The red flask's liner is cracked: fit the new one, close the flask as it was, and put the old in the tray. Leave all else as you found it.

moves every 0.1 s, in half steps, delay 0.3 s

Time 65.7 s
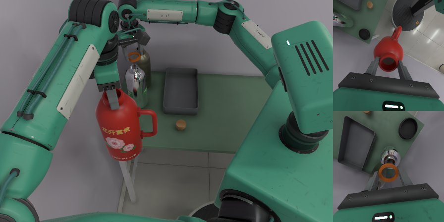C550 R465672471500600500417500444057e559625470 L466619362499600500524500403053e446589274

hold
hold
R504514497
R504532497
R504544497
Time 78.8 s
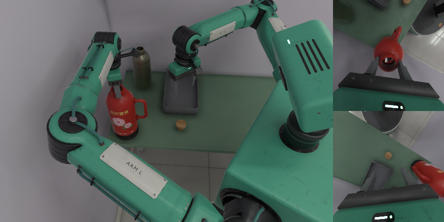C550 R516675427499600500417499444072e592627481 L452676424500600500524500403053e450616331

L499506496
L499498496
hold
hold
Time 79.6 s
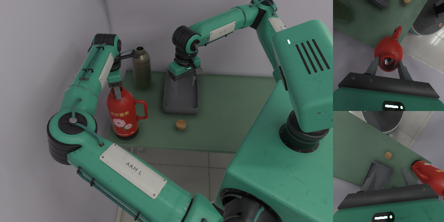C550 R516675427500600500417499444072e592627481 L452678424500600500524500403053e449617331

L500504498500504500500
L499506496500524500500
L499508496500548500500
L499508496500576500500e498516502
L497508496500598500500e498516502
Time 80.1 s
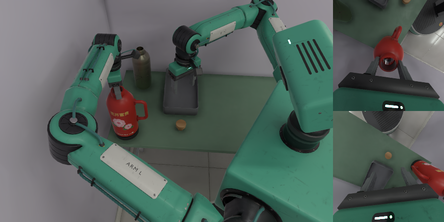C550 R517675427499600500417499444072e592627481 L452678424499600500521500402053e449617331

L497508496500608500500e499516504
L497508496500610500500e499516504
L497506496500610500500e499518504
L497506496500610500500
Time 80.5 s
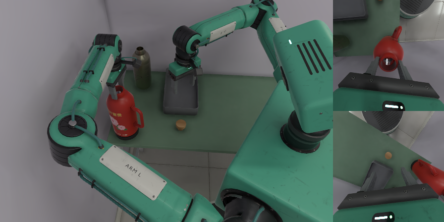C550 R517675427499600500417499444072e592627481 L452678424499600500460500408053e449619331

L499506496500610500500e499518504
L499506496500608500500
L497506496500610500500e501512504
L497506496500610500500
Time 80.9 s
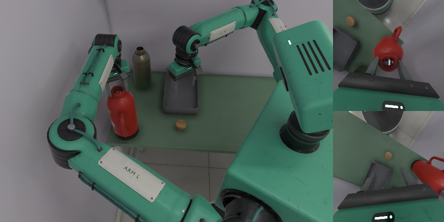C550 R517675427499600500417499444072e592627481 L452678424500600500405500469053e448622331

L500506498500610502500
L500506498500608502500e501510504
L497506496500610500500
L497506496502610500500
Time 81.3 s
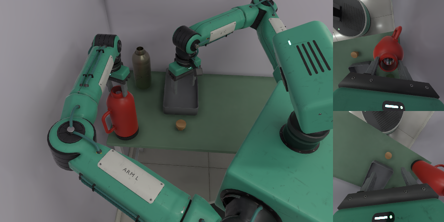C550 R517675427499600500417499444072e592627481 L452678424500600500413500550053e448624331

L497506496502610502500e498512502
L498506498500610502500
L498506498502608502500e500508502
L497504496502606500500
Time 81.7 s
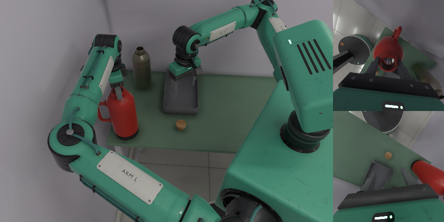C550 R517675427499600500417499444072e592627481 L452678424500600500479500598053e447626331

L497502496502586500500
L500502498502562500515
L500500498502534500500
L500494498500508500500
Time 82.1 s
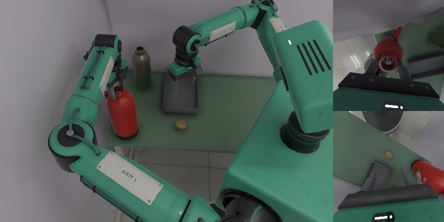C550 R517675427499600500417499444072e592627481 L452679424500600499556501583053e447627331

L501492496500478500500e502492502
L503496495500452500500e502492502
L501498496500424502500
L500498498500402500500
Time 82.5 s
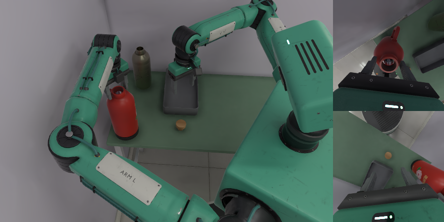C550 R516675427500600500417499444072e592627481 L452678424500600499569501572068e447628331

L500498498500394500500e503498504
L502498498500392500500
L501498496500392500500e502494502
L501500496500392500500
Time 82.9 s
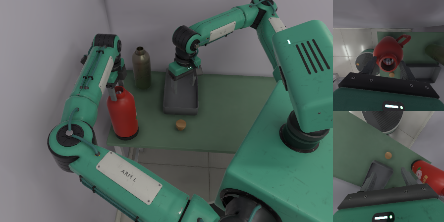C550 R516675427499600500417499444072e592627481 L452678424500600500514500599068e447627331

L499498496500390500500e505490503
L502498498500392500500
L502496498500392500500
L501498496500390498500e503494504
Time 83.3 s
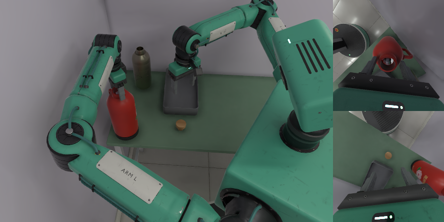C550 R516675427499600500417499444072e592627481 L452678424499600500436500577068e447625331

L499498496500390498500
L499498496500392500500
L502498498500392500500e505490503
L502498498500392500500
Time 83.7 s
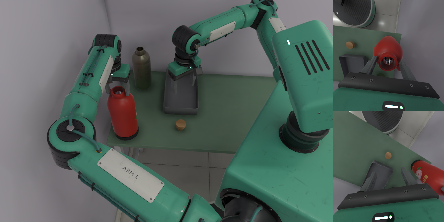C550 R516675427499600500417499444072e592627481 L452678424500600500400500503068e448623331

L502498498500390500500
L501500496500390500500e505492503
L499498496500392500500
L501496496500396500500
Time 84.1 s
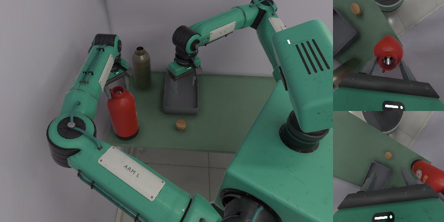C550 R516675427499600500417499444072e592627481 L452678424499600500430499428068e448620331

L502498498500414498500
L502498498500438500500e505494503
L501498496500468500500
L501498496502490500500
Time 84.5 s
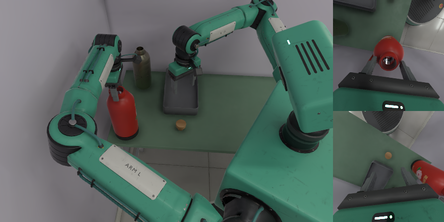C550 R516675427500600500417499444072e592627481 L452678424499600499503500400068e449618331

hold
L499498496
hold
L504498497
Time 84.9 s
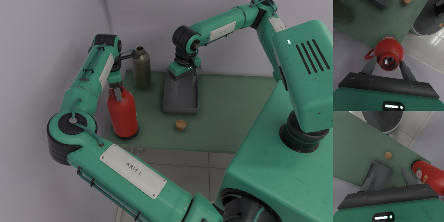C550 R516675427499600500417499444072e592627481 L452678424500600500525500403068e449617331

L506498497500500500472
hold
L501498496
hold
L501498496500504500500
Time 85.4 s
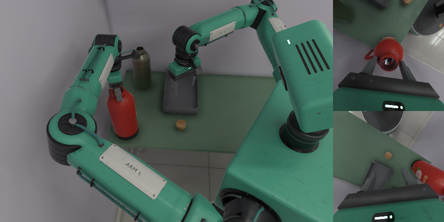C550 R516675427499600500417499444072e592627481 L452678424500600500524500403056e449617331

L501500496500524500500
L501500496500548500500
L500502498500576500500e501512506
L500502498500598500500
